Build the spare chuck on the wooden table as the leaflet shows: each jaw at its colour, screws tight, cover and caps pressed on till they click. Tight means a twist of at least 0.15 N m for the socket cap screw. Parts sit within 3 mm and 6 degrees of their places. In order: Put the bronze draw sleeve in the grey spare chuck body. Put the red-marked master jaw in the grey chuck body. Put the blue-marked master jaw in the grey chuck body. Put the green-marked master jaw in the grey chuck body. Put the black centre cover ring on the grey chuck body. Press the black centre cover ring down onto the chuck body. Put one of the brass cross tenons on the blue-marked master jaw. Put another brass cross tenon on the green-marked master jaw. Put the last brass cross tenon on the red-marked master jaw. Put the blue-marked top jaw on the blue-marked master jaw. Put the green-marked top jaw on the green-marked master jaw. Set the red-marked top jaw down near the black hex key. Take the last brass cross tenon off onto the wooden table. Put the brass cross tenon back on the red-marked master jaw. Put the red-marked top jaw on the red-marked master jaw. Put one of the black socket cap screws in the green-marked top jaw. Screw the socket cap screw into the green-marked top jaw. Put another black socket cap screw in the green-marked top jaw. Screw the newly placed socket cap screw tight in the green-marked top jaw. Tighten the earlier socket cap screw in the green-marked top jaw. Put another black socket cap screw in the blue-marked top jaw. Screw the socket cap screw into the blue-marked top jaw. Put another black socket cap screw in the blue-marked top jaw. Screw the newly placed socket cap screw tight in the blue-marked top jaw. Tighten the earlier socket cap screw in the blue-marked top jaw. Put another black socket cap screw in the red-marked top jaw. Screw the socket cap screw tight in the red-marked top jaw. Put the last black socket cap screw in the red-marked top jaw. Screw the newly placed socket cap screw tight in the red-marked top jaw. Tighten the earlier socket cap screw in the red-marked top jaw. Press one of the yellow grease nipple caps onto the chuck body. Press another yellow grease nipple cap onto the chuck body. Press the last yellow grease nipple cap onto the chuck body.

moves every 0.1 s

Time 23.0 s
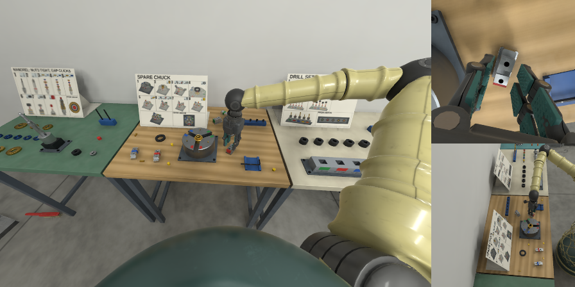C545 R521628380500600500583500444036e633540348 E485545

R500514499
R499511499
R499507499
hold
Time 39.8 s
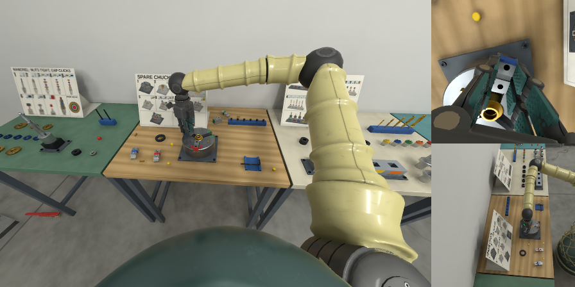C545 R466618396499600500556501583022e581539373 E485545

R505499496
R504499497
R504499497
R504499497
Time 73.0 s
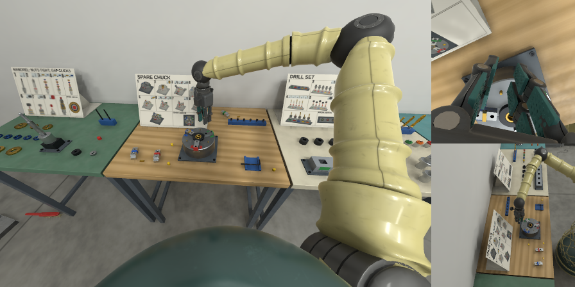C545 R489612413499600500570500429026e593521362 E485545

R538508534501510499504e518510498
R537509533501511500500e517510498
R537511533500511500500e514510499
R537511534500511500500e514511499
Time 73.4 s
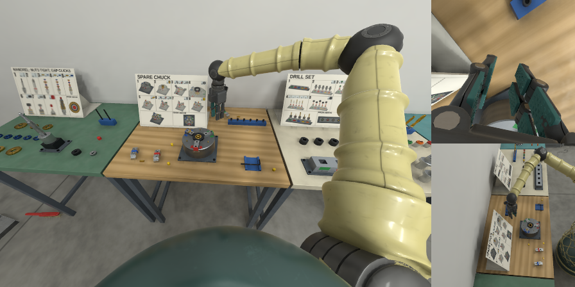C545 R506616427500600499558500419030e601526362 E485545

R537511534501510499504e512511500
R537511533501510499500e511511500
R537510533501511500500e508511501
R537511533501511500500e507512501
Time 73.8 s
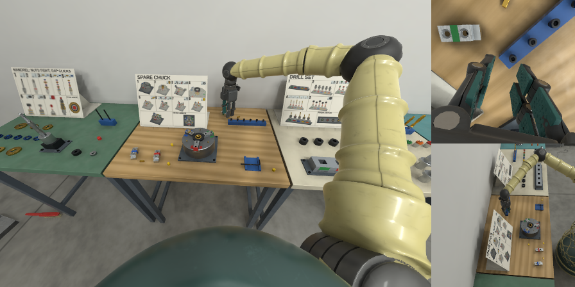C545 R523621442500600500544500410034e605531362 E485545

R536513532501510500500e505513503
R533516529500510499500e503514504
R528518525501509499500
R518517517501507500500
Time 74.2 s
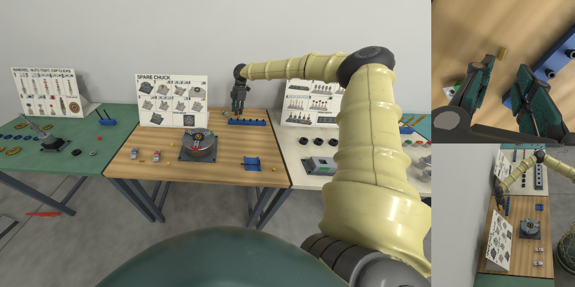C545 R538628455500600500530500405034e607537363 E485545

R510512510501504500500
R504506504
hold
hold
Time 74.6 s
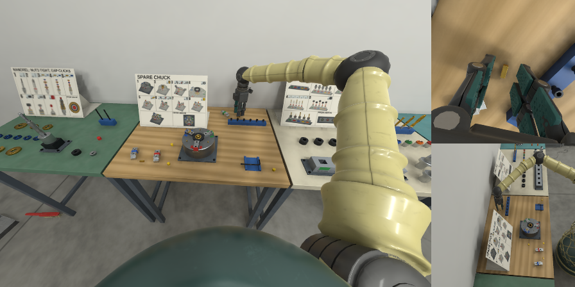C545 R541632458500600500527500404034e607539364 E485545

hold
hold
R499502499500499500494
R499506499500498500488
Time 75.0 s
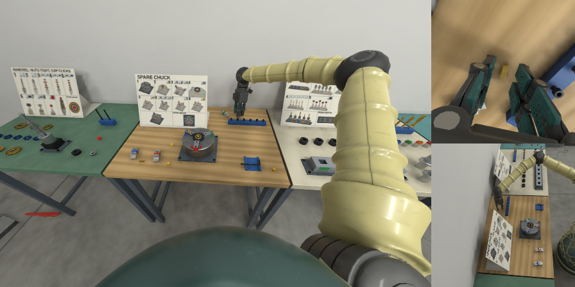C545 R540632458500600500527500404031e607539364 E485545

R499510499500497500500
R499512499500496500500
R499509499
R499505499
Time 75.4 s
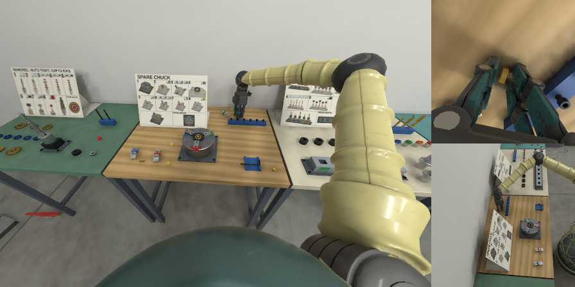C545 R540637457500600500531500405022e606541365 E485545

hold
hold
R500500500500500500478
Re502503500
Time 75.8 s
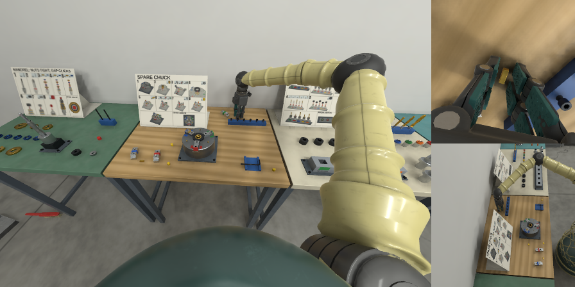C545 R540637458500600500531500405016e606541365 E485545

hold
hold
hold
hold
R499495499500499500500
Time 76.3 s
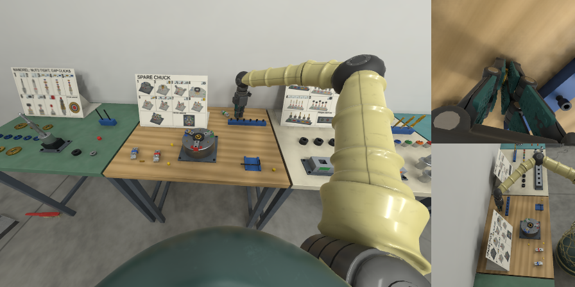C545 R540637458500600500532500405007e607542365 E485545

R498488497500497500500
R495477493500491500500
R490469487500484499500e506489493
R483469477500477499500
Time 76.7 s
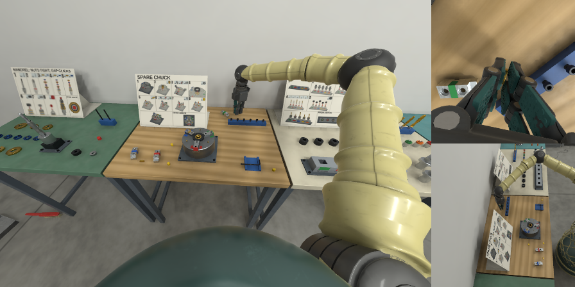C545 R537627453500600501548500412007e608538363 E485545

R477475468499473500500
R472480462499471500500
R469485458499470500500e506492493
R468488456499469500500e505495495
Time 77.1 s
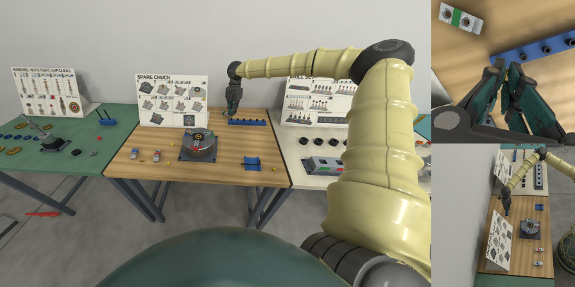C545 R525619436500600501581500442007e611532359 E485545

R468488457499470500500e503494496
R468488457499470500500e499493498
R468489456499470500500e497493499
R468489457499470500500e496493499
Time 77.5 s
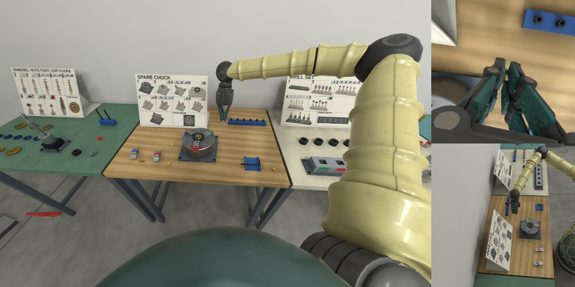C545 R511614418500600501599500484007e612529358 E485545

R468489457499469500500e493494501
R468491456499469500500e491495502
R468495457499471500500e489496504
R472500462499475500500e488498505
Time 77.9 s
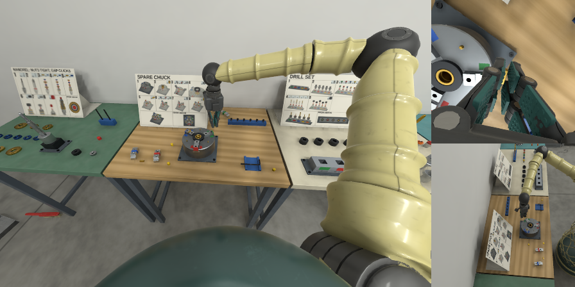C545 R498611399500600501596499528007e608527359 E485545

R477505470499479500500e489500506
R485507481500486501500
R493507492500494501500
R499504497
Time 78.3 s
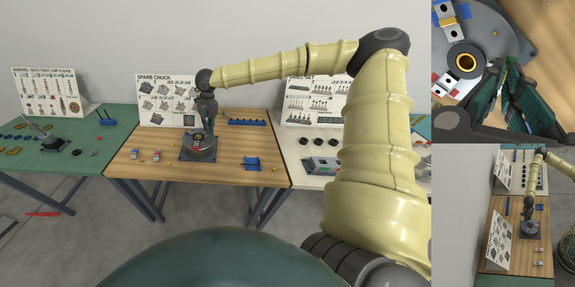C545 R493614392500600500590500544007e604527361 E485545

hold
hold
R499500500
hold
hold
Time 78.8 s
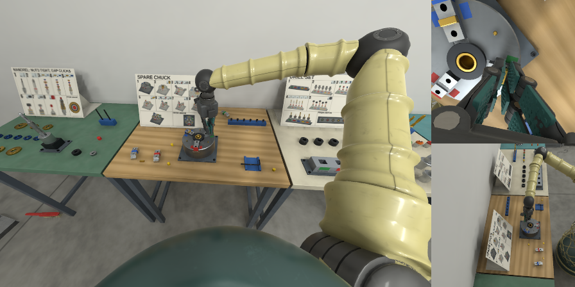C545 R493614392500600500590500544007e604527361 E485545

R499503499
R498505498499499500500
R498505498
R499504499
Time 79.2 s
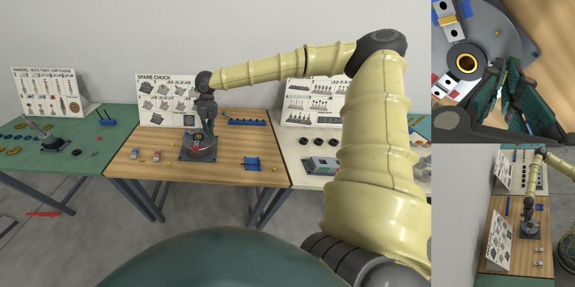C545 R492615392500600499589501545007e604528361 E485545

R500502500
R501502500
R501502501500500500500
R502502501
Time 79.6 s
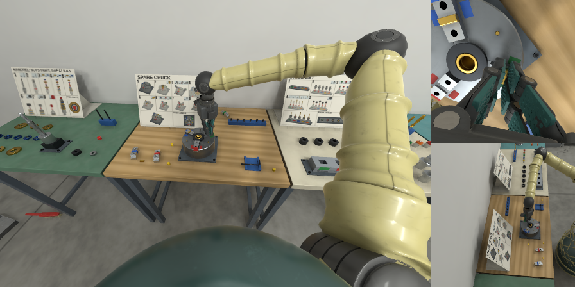C545 R492616392499600500589501545007e604528361 E485545

hold
hold
R501503500
R500504500
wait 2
R499501499
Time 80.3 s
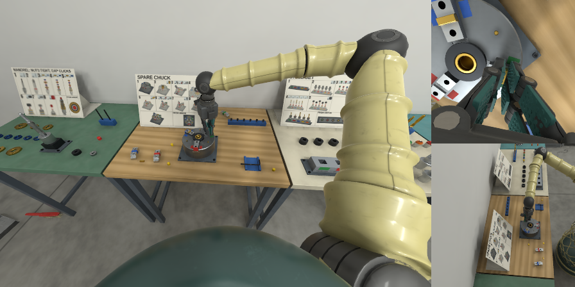C544 R493616392499600500589501545007e604528361 E485545

R498499499
R498500499
R499502499
hold
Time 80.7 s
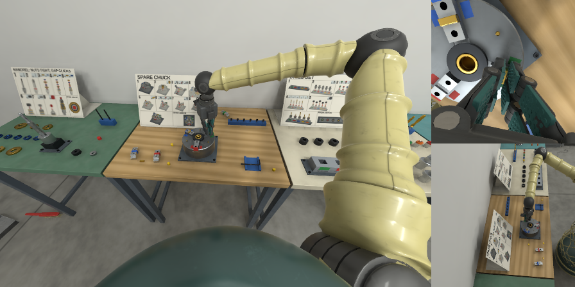C545 R492615392499600500589501545007e604527361 E485545

R500502500
R501502500
Re502505501
hold
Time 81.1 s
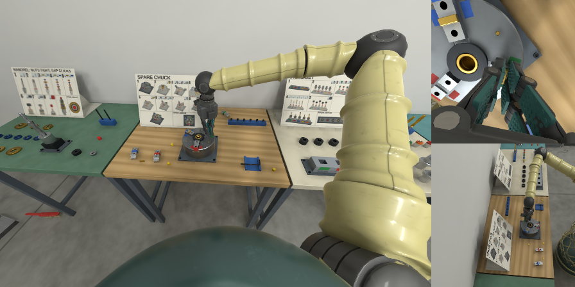C545 R492615392499600500589501545007e604528361 E485545

R501502501
R502502501
hold
hold
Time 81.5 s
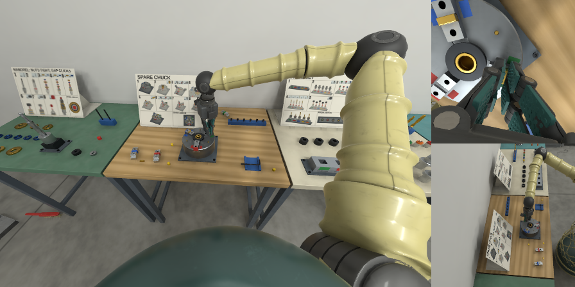C545 R493615392499600500589501545007e605528361 E485545

R501502501
R502502501
hold
R500501500
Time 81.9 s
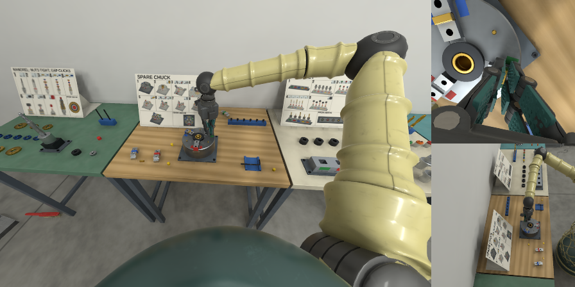C545 R493616392499600500589501545007e605528361 E485545

R498501499
hold
R498501499
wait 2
R499500499
R499499499
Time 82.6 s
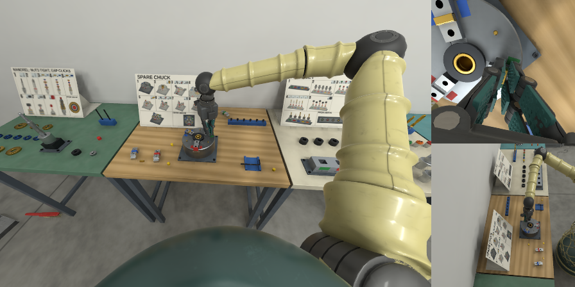C545 R493616392500600500589501545007e604528361 E485545

hold
R500499500500500500510
R500499500500500500508
hold
hold
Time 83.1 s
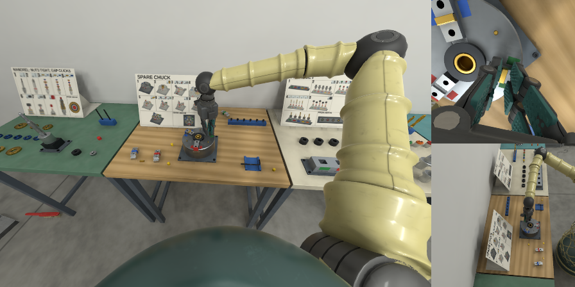C545 R493616392499600500589501545015e604528361 E485545

hold
R498496499
R495492498501499499500
R485490494501495499503
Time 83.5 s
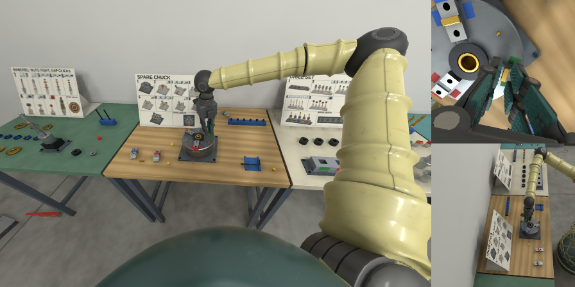C545 R491614391500600500589500546015e603527361 E485545

R474490490500490500506e479495507
R462494486500486500500e470498511
R454498483500484500503e461498513
R451500482500482500500e457498513
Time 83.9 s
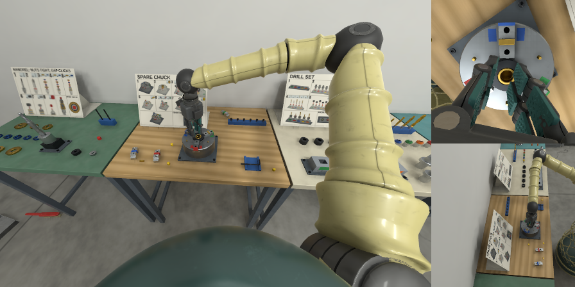C545 R477611386500600500579500562024e590525365 E485545

R450499481500482500504e456499512
R451500481500482500500e455501511
R452503482500482500503e455503510
R452506482500482501500e455505509
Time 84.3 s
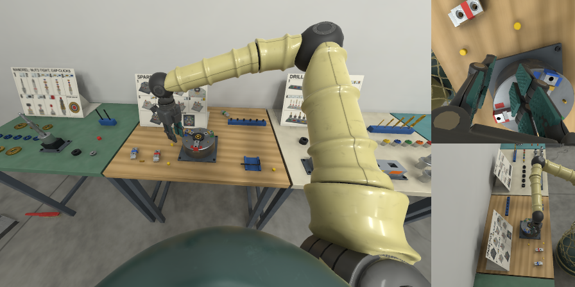C545 R453612377501600500556499583032e570525370 E485545

R453511482500482501500e456508508
R454515483500482501500e455512507
R454518483500482500500e454514506
R455519483500482501500e456516505
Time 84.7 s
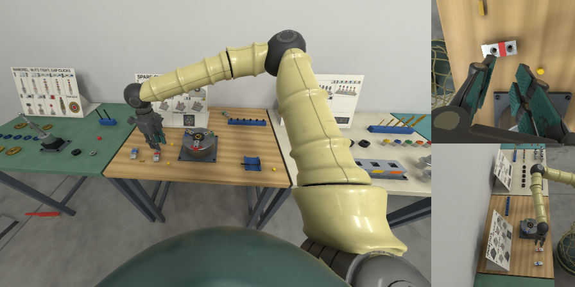C545 R432619370501600500531500595032e550529373 E485545

R455519482500483501503e455516503
R457518484500483501500e456516501
R461517486500485501500e461515499
R471513489500489501500e471512499
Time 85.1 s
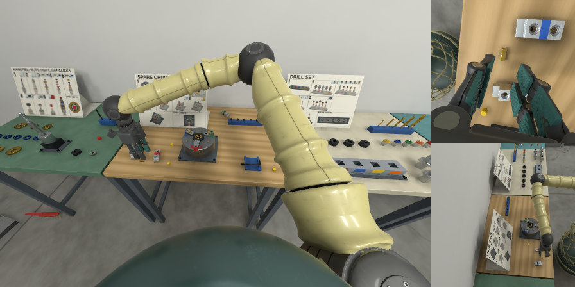C545 R416626364500600500510500600035e531536373 E485545

R482508493500493500500e482508499
R492502497501496501500e492502499
Re499501500
hold
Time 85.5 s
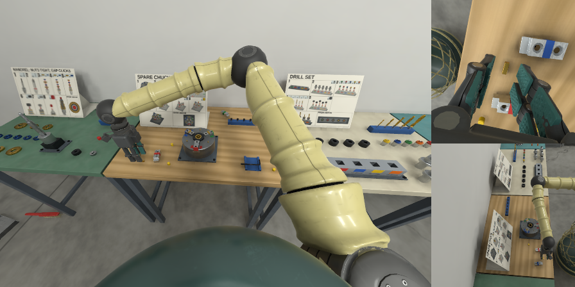C545 R411628362500600500503500600035e526538373 E485545

hold
hold
hold
R500502501500499500494
R500505502500498500487
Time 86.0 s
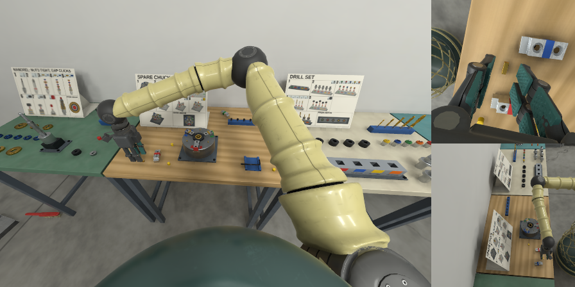C545 R411628362500600500502500600028e526539373 E485545

R499510502500497500500
R499514502500497500500
R499517501e497512503
R500517501
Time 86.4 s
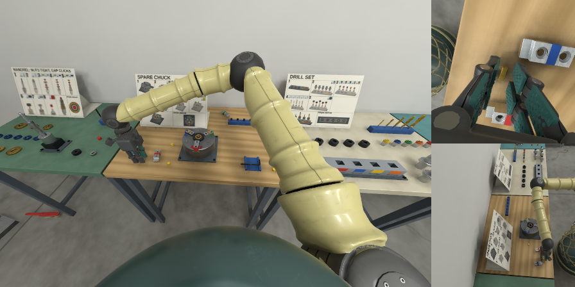C545 R411635363500600500499500600022e525542374 E485545

R500514500
R500508499
R500503499
R500502500500500500478
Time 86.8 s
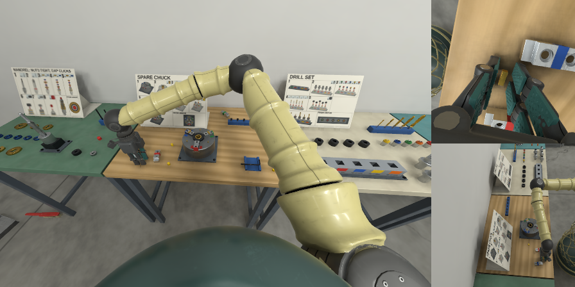C545 R411638363500600500499500600021e524544374 E485545

hold
hold
hold
hold
hold
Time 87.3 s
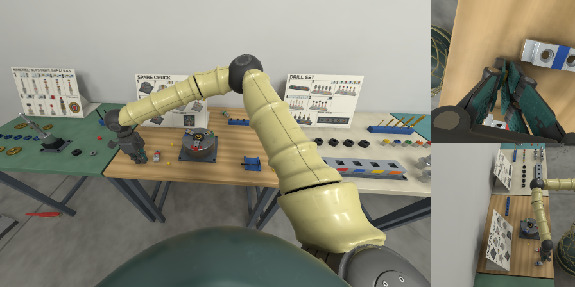C545 R411638363500600500499500600007e524544374 E485545

R500496500
R502490500
R509479501e512491500
R517470502e521486500
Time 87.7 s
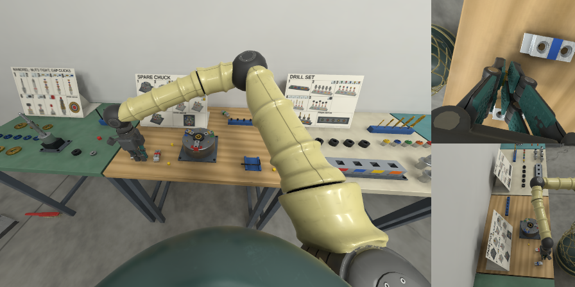C545 R414632363500600501499499600007e527541374 E485545

R530469504500501500500e532482500
R540473505499502499500e541482500
R546476505499502499500e547484500
R549478506e551486499
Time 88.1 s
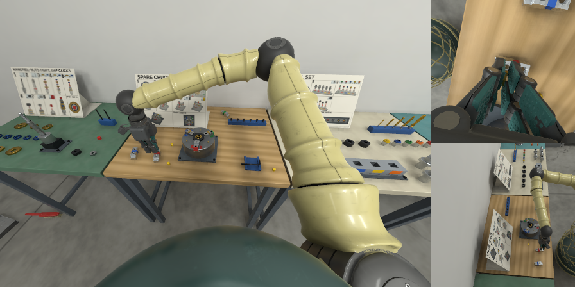C545 R431620365500600500501500600007e544534374 E485545

R550480506500502499500e552488497
R551481506e551489494
R552483507500502499500e553493493
R552486507e553495491
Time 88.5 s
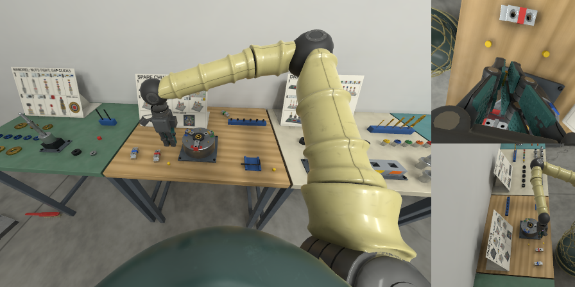C545 R454612368499600501504499600007e568529372 E485545

R552492507499502499500e553498490
R552496507e552502489
R546502506e545505490
R538506504500501499500e536506491
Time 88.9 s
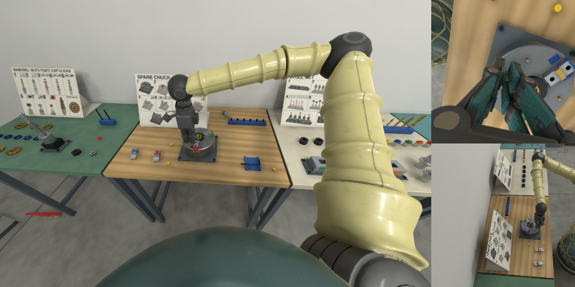C545 R474611371500600500505500600007e590530367 E485545

R523508503
R510506502
R502504500
hold
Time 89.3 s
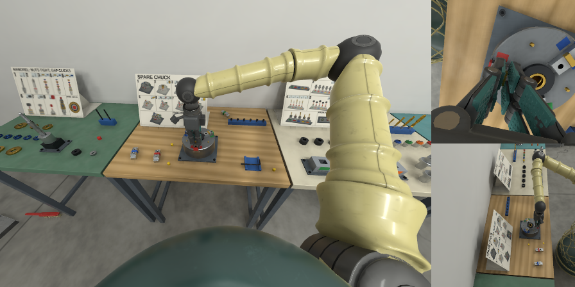C545 R479614371500600500506500600007e596531366 E485545

hold
hold
R500503501499501501500
R501505501
R501505501
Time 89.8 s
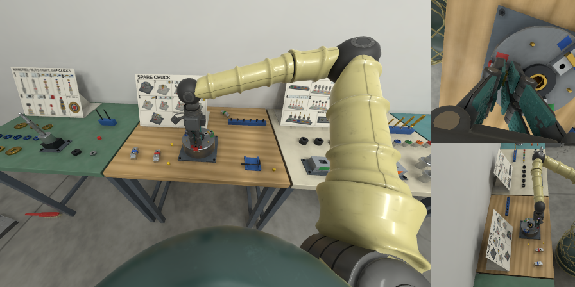C545 R479614372500600499507501600007e596532366 E485545

R500504500
R499503499
R499501498
hold
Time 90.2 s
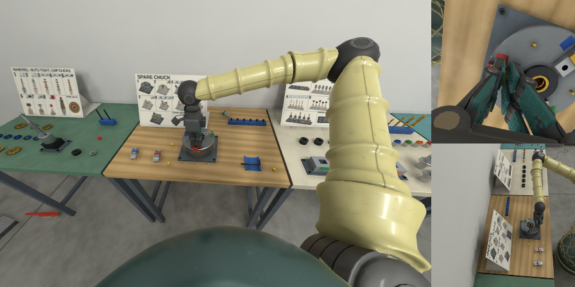C545 R479616371500600499507501600007e596532366 E485545

R500499498
hold
hold
R499501501
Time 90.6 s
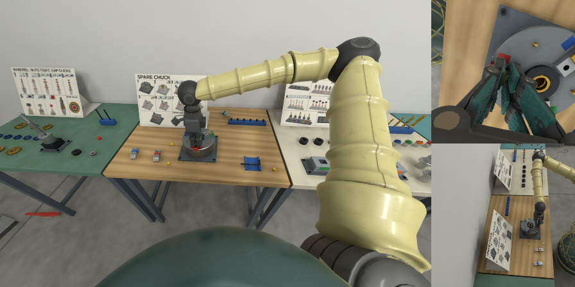C545 R479616371499600499507501600007e596532366 E485545

R500502502
R500501502
R500501501
hold
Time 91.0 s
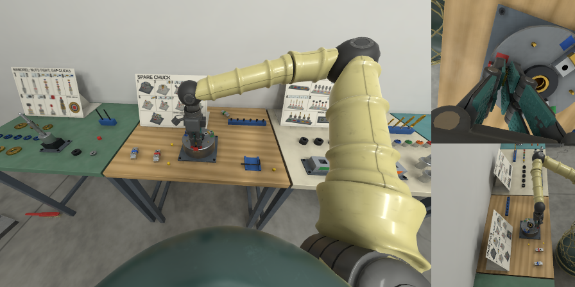C545 R479616372499600499507501600007e596532366 E485545

hold
R500500500
R500499500
hold
R499499500500500500510
R499499500500500500508
hold
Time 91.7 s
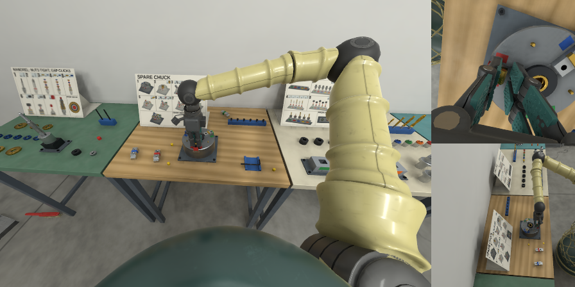C545 R479616372499600499507501600015e596532366 E485545

hold
R500499499
R498496499
R494493500501502499505e494497501
R482490500501508499500e482494504
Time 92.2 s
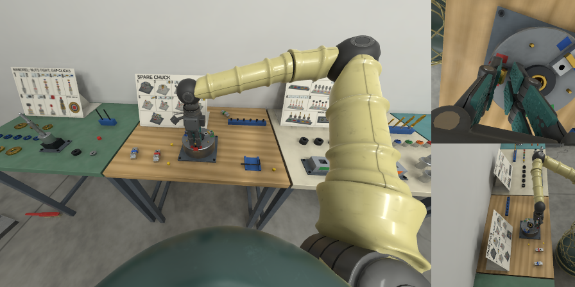C545 R479615372499600500507501600015e595531366 E485545

R469491501500515500512e470490506
R457494501500520500500e457488508
R449499501500524500507e448489509
R446503501500525500500e444492508
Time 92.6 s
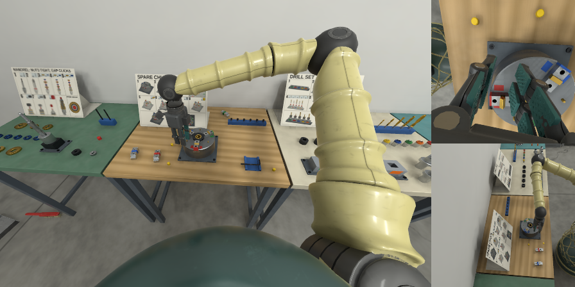C545 R461612372500600500536500593035e577527370 E485545

R446507501500526500506e444495506
R447511501500526501500e445498504
R447514501501526501505e446500502
R447515501501526501500e445504501
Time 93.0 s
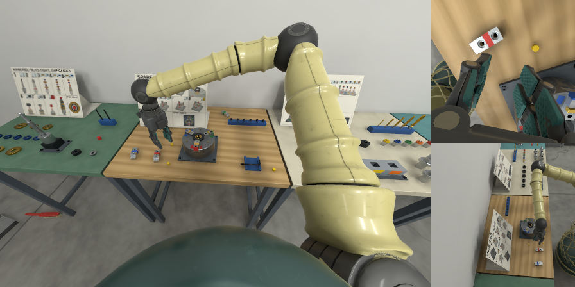C545 R438616373501600500569500572047e552526371 E485545

R448516501500525501500e446503498
R448516501500525501500e446505496
R448516501501526501500e447508495
R450515501501525501500e449509493
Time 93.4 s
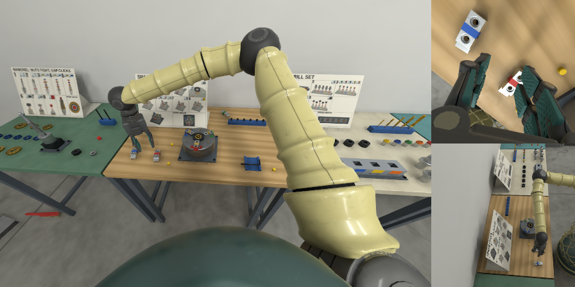C545 R415623374501600500591500541047e528528370 E485545

R454514501501523501500e453508491
R466510501501517501500e466508493
R479506501500510501500
R491503501500505501500
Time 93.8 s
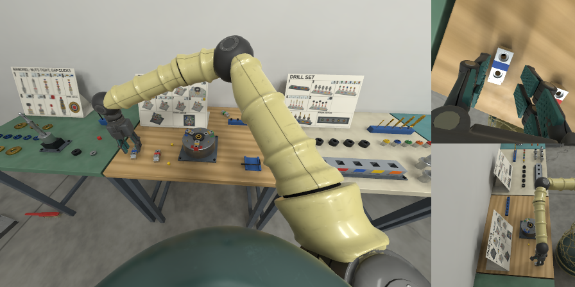C545 R401627374501600500599499517047e513532367 E485545

hold
hold
hold
hold
